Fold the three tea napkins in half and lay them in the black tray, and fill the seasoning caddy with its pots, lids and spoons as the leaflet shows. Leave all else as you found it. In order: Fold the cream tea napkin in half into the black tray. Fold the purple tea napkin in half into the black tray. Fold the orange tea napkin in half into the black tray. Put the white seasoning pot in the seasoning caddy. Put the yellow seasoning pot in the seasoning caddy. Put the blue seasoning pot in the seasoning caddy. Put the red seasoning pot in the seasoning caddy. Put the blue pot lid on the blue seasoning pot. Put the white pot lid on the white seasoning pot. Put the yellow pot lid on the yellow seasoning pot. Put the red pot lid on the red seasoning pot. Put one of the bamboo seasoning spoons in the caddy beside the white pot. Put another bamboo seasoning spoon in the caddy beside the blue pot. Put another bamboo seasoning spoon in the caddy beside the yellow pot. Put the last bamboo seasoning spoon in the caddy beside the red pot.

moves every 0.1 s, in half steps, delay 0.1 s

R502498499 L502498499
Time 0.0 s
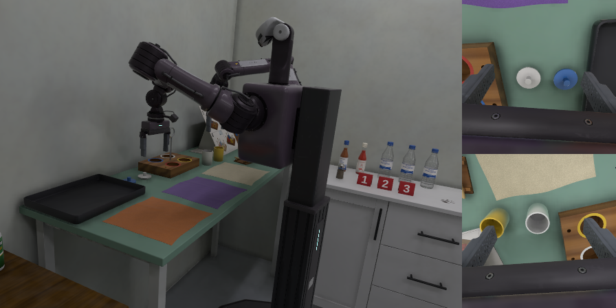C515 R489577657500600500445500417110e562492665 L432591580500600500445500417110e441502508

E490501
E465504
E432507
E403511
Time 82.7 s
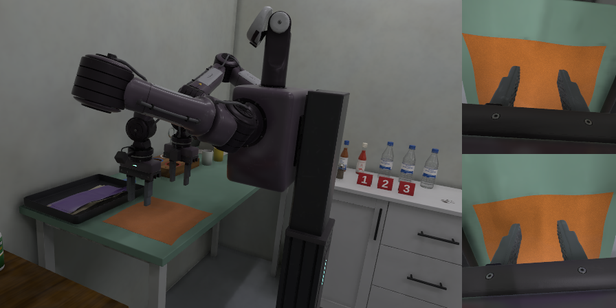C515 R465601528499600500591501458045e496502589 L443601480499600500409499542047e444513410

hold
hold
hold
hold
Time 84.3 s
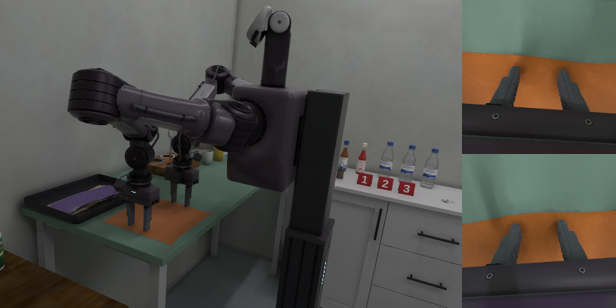C515 R466621528500600500590500456045e490514587 L443621480500600500410501544047e439520414

hold
L502498502
hold
R502500502 L502500502
R502502502 L502504502
R504504501 L502506500
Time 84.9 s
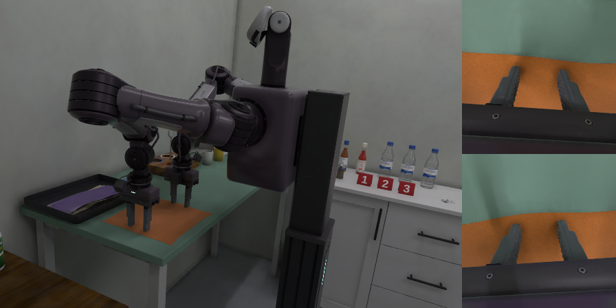C515 R466621528500600500590500456045e490514587 L443621480500600500410500544047e439520414

R502504500 L502504500
R502502500 L502504500
R502502500 L504504501500500502497
R502502502 L504506501
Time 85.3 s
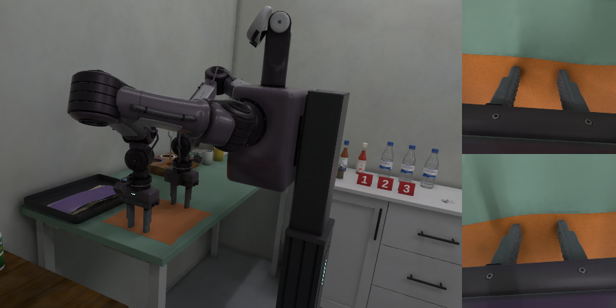C515 R466622528500600500590500456045e490515587 L442622480500600500410500544047e439521415

R502502502
L504504501500500498496
R502502502 L504504501502500500490
L502504500
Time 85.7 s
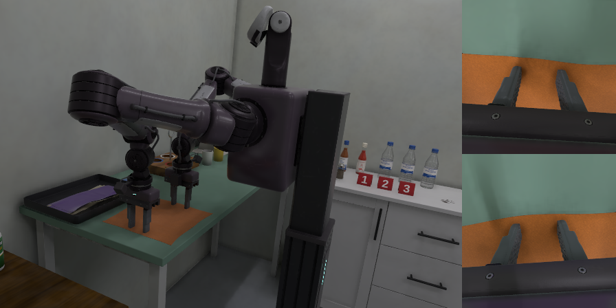C515 R466622528500600500590500456045e489515587 L442622481500600500410500544037e439521415

L502504500500500500509
hold
hold
hold
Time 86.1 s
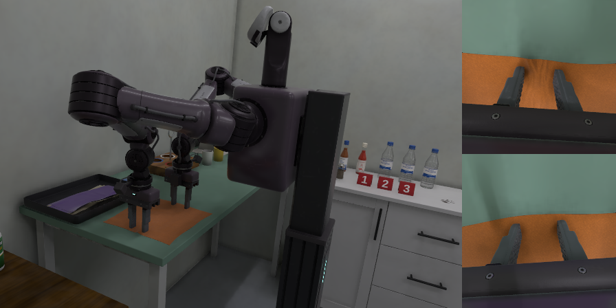C515 R466622528500600500590500456045e489515587 L442622481500600500410500544040e439521415

R502504502500500500497 L506502499500500500497
R502502502 L506504499
L504504499500500500496
hold
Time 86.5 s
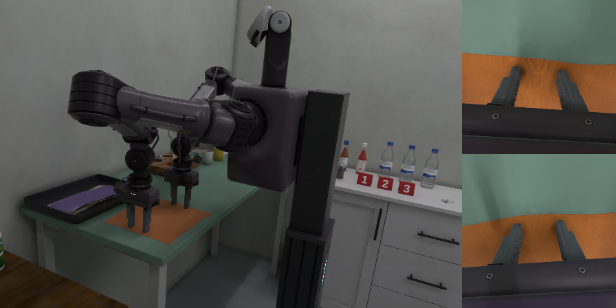C515 R466622528500600500590500456042e489515587 L442622481500600500410499544045e439521415

L504504499500500500500
hold
R502502502500500500495 L504504499500500500495
hold
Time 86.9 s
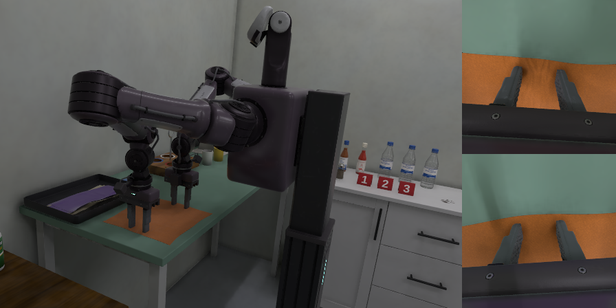C515 R466622528500600500590500456037e489515587 L443622481500600500410500544037e439521415

R502504502500500500495 L502504500500500500496
hold
R502502502500500500496 L502502500500500500495
L502504500
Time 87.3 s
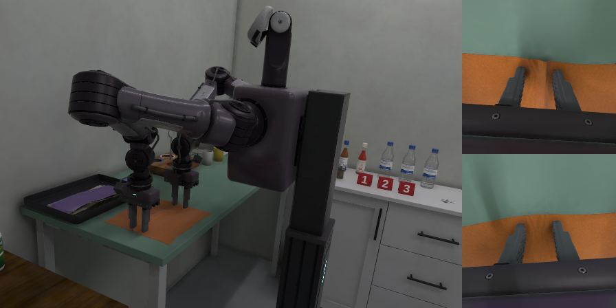C515 R466622528500600500590500456033e489515587 L443622480500600500410500544034e439521415

R504502499500500500495 L502504500500500500495
hold
R502504500500500500496 L502504500500500500495
hold
